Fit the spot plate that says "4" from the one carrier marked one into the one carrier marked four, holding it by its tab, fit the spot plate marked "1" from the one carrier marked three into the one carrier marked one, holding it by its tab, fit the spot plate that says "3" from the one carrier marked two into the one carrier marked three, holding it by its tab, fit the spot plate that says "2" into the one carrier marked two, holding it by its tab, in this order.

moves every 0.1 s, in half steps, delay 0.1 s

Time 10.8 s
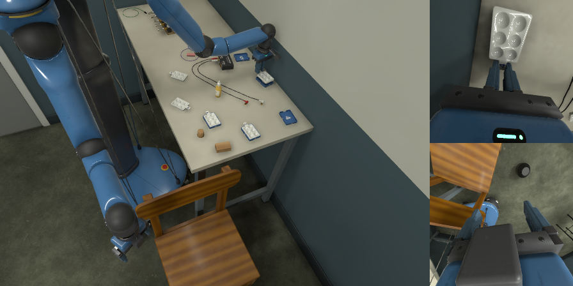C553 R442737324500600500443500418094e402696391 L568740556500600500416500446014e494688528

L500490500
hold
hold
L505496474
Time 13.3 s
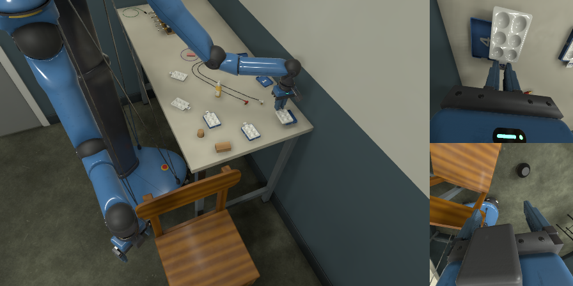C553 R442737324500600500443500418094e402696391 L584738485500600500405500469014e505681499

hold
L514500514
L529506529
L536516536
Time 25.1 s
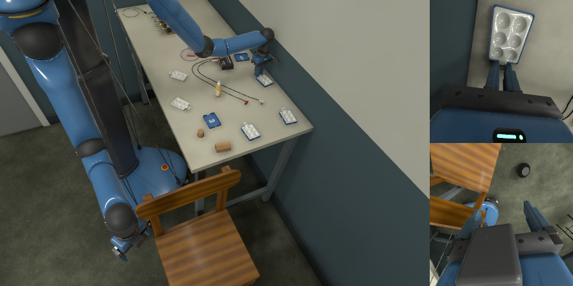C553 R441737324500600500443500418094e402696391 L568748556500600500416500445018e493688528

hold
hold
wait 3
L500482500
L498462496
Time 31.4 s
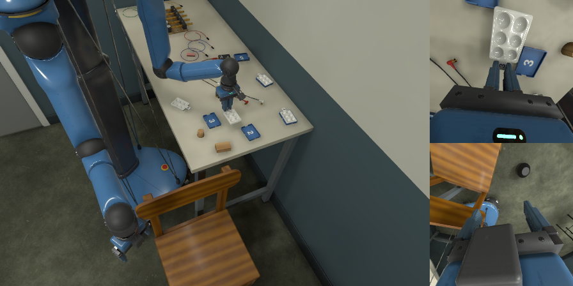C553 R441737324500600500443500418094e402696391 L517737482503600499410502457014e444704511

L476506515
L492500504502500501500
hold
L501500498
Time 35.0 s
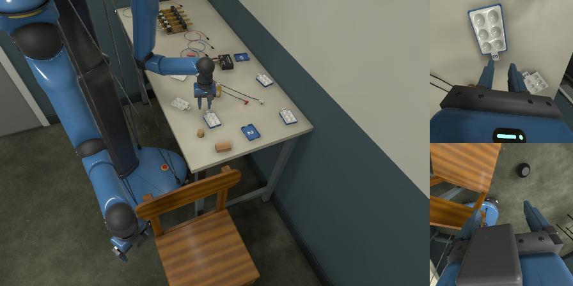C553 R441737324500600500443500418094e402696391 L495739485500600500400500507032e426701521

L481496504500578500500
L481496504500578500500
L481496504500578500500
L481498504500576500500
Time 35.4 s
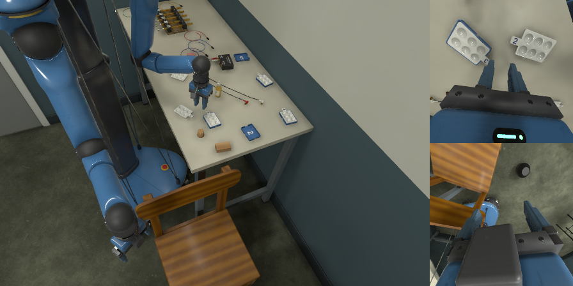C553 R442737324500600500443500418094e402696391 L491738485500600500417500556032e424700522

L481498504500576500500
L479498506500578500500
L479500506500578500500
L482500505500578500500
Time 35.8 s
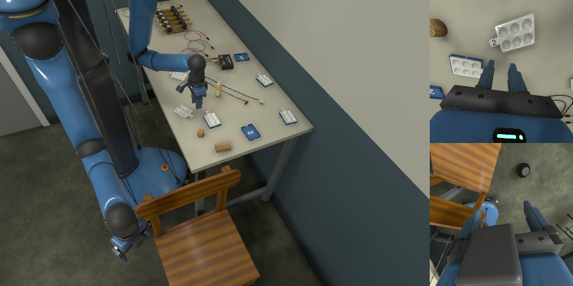C553 R442737324500600500443500418094e402696391 L486738487501600500470500595032e419699526

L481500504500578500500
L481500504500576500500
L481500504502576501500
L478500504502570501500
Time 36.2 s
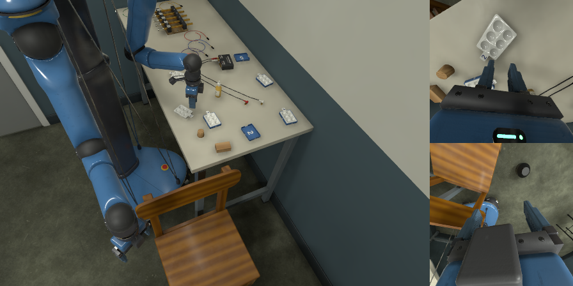C553 R441737324500600500443500418094e402696391 L482738487500600500529500596032e416697529

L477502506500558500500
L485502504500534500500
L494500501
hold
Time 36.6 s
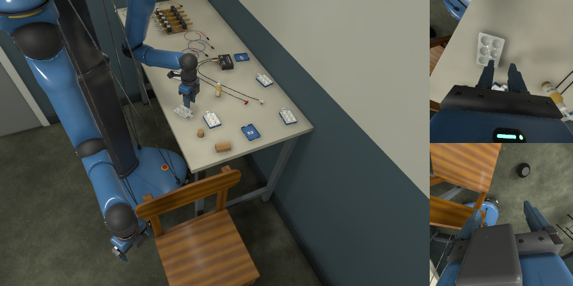C553 R441737324500600500443500418094e402696391 L479739488500600500554500584032e414695532

hold
L507504483500502500500
L512508464500504500500
L515514448500508500500
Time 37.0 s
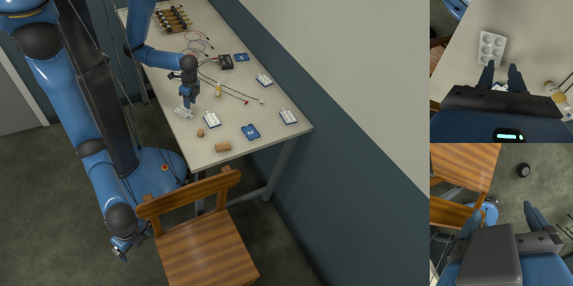C553 R441737324500600500443500418094e402696391 L480740484500600500555500583032e418697532

L518520440500510500500
L513528458499508502500
L506534480
L502528494
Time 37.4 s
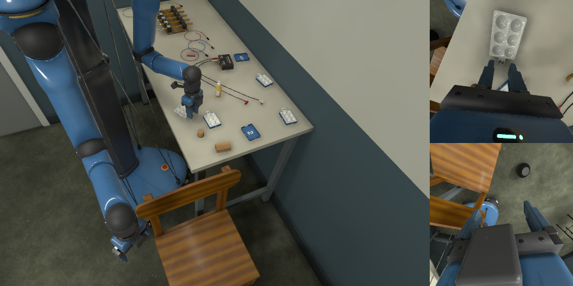C553 R442737324500600500443500418094e402696391 L483746475499600500560500580032e426700529

L500518500498500499500
L499508502
hold
hold
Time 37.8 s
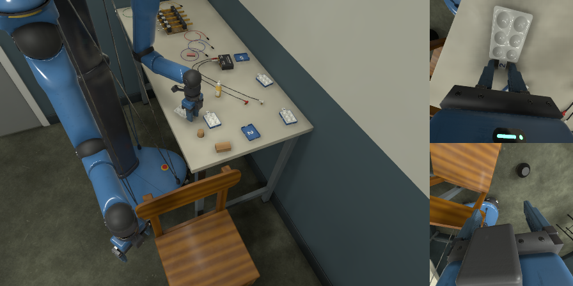C553 R441737324500600500443500418094e402696391 L483748475500600500560500580032e425700530

L500500500500500500468
hold
hold
hold
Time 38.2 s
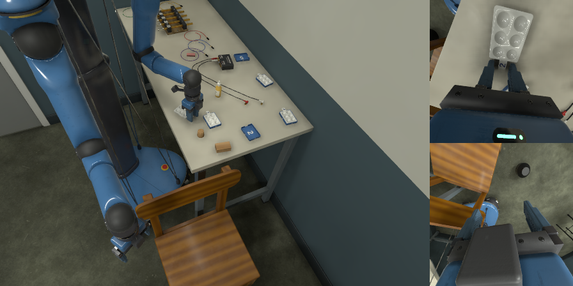C553 R442737324500600500443500418094e402696391 L483748475500600500560500580024e425699530

hold
hold
hold
hold
L500484500
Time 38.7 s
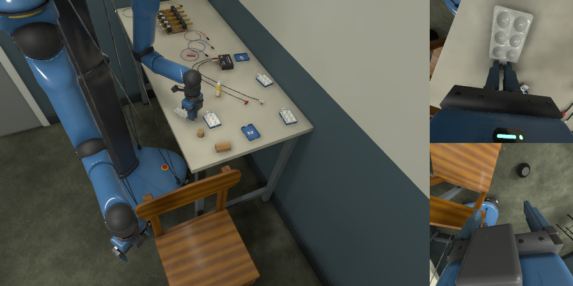C553 R442737324500600500443500418094e402696391 L483748475500600500560500580014e425699530

L500468500
L500458500
L499456502
L500472500
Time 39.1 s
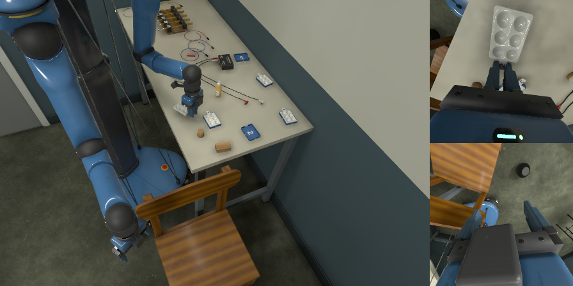C553 R442737324500600500443500418094e402696391 L483741475500600500560500580014e426700529

hold
L500498500
hold
L502496501500498500500
L509482497497488498500
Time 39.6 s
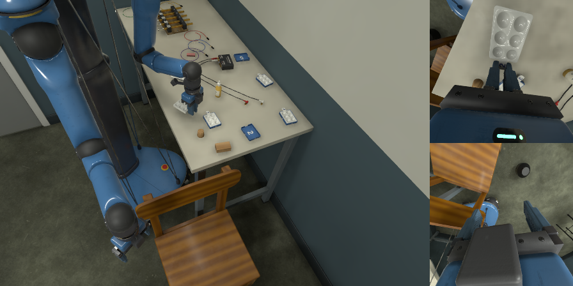C553 R442737324500600500443500418094e402696391 L483739475500600500559500580014e426700528

L523466491494472494500
L535468487494452494500
L544478484492438494500
L549486484491432496500
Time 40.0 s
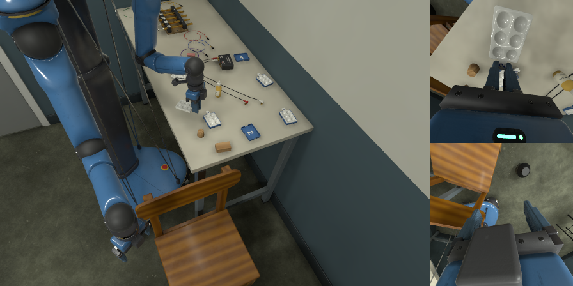C553 R441737324500600500443500418094e402696391 L490733473505600495529503596014e430702524

L549492484493430500500
L548496486494428501500
L548496486494428501500
L548498486493430503500
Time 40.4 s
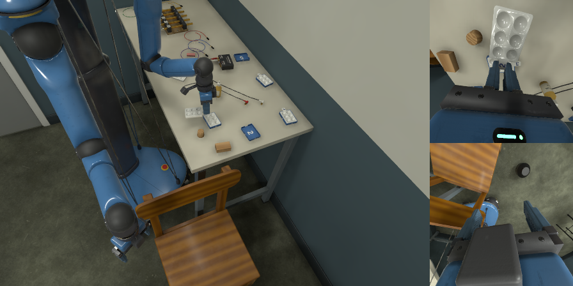C553 R442737324500600500443500418094e402696391 L501731469508599494475508596014e437703517

L548498486493430503500
L546498485495430504500
L547498483495430504500
L549500484495430504500
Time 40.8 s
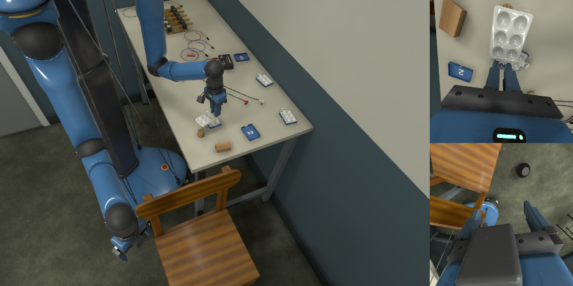C553 R442737324500600500443500418094e402696391 L510731466508600494433510574014e443704512

L548500486495430504500
L547498488495430504500
L546498485495430504500
L546500485497430505500
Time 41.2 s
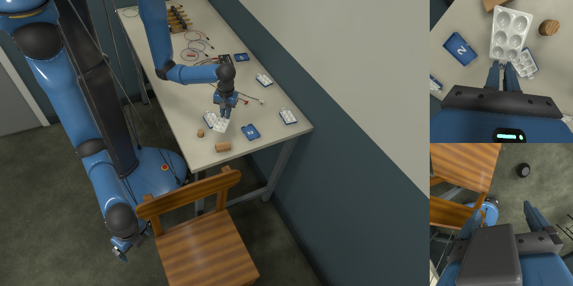C553 R442737324500600500443500418094e402696391 L522732463508600495403508522014e455703505

L545504487498428506500
L545508487499428509500
L545514487501432510500
L535522490503450507500
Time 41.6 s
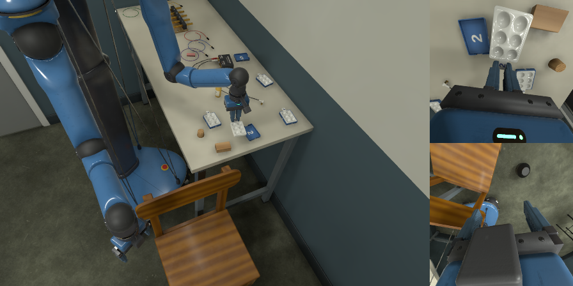C553 R442737324500600500443500418094e402696391 L532734459502600499405502468014e466701499

L523528494504470505500
L511518498501488503500
hold
L498498499
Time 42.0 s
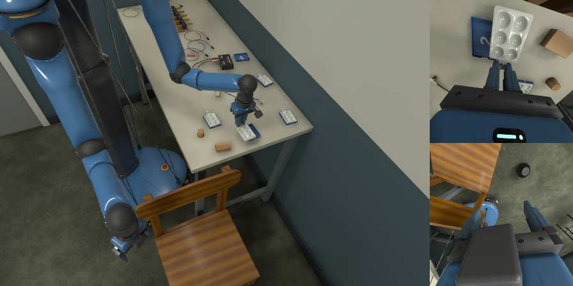C553 R442737324500600500443500418094e402696391 L536738459500600500410500455014e469700497

hold
hold
hold
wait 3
L512502515
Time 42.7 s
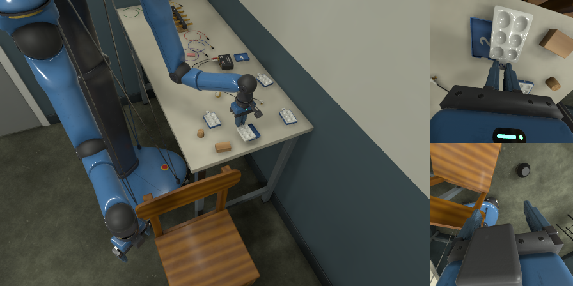C553 R442737324500600500443500418094e402696391 L536738458500600500410500456014e469700497

L525506531500498500500
L531516540
L531524540
L521526526
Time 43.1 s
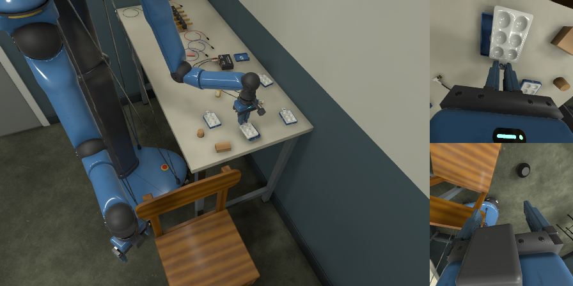C553 R441737324500600500443500418094e402696391 L540740464500600500411500455014e470699498

L508522510
L501518503
L499514502
L500512500
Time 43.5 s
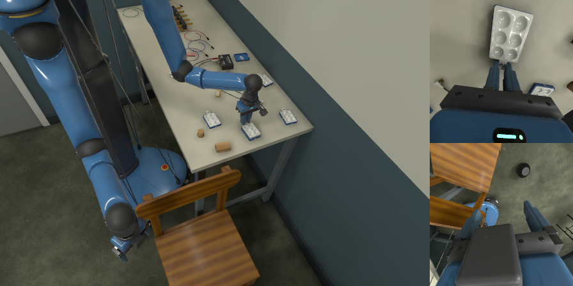C553 R442737324500600500443500418094e402696391 L543746468500600500411500455014e471699499

L500512500
hold
hold
L500500500500500500518
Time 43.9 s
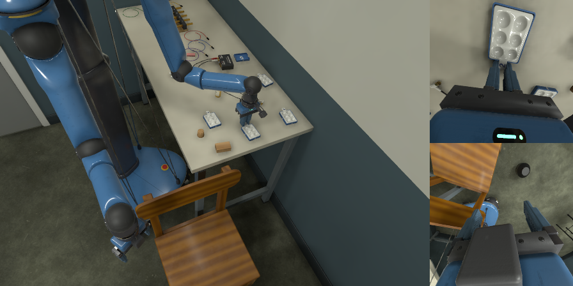C553 R441737324500600500443500418094e402696391 L543748468500600500411500455014e471700500

hold
hold
hold
hold
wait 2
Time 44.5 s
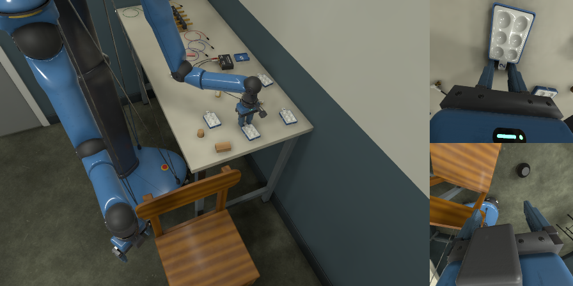C553 R442737324500600500443500418094e402696391 L543748468500600500411500455032e471700500

hold
L498482499
L497464501
L491444503
L482430509498500496500
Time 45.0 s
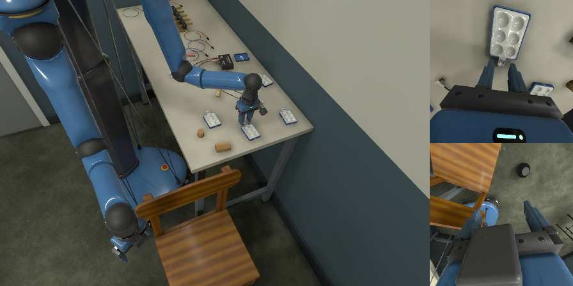C553 R442737324500600500443500418094e402696391 L542740468500600500411500455032e471699499

L468426515493500486500
L459434518491500477500
L460450517492500480500
L470466513493500486500
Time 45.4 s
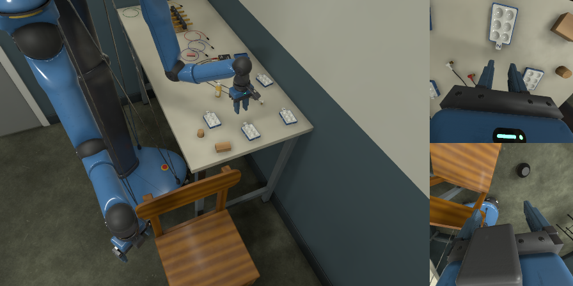C553 R441737324500600500443500418094e402696391 L535726471514599494411510455032e461702504

L486482507
hold
hold
hold
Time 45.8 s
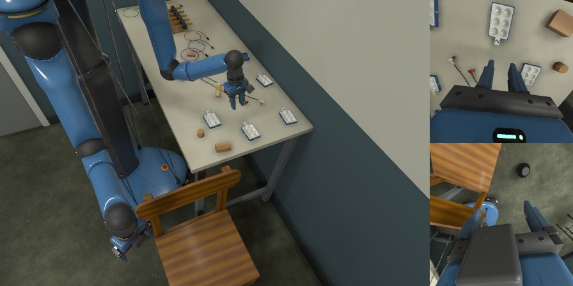C553 R442737324500600500443500418094e402696391 L533724472517598492412511455032e458703505

hold
hold
hold
hold
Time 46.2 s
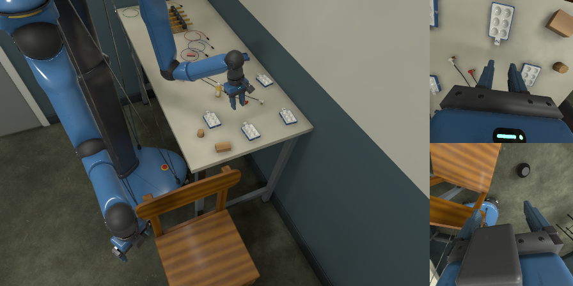C553 R441737324500600500443500418094e402696391 L533724472517598493412511455032e458703505

hold
hold
hold
hold
hold
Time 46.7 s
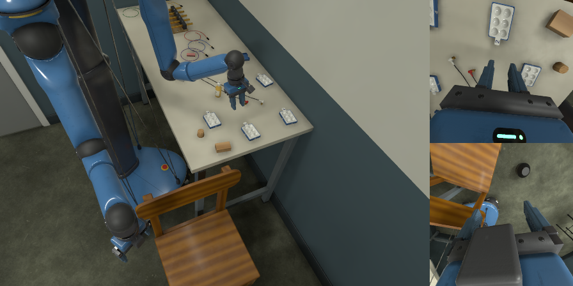C553 R442737324500600500443500418094e402696391 L533724472516598493412511455032e458703505

hold
hold
hold
hold
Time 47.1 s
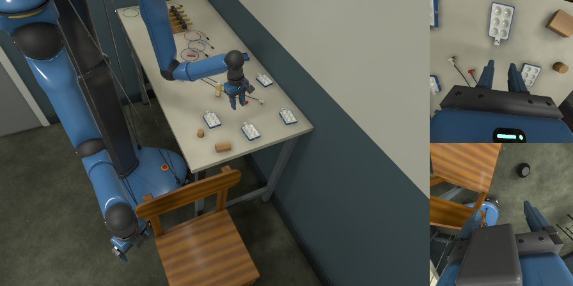C553 R442737324500600500443500418094e402696391 L533724472517598493412511455032e458703505

done
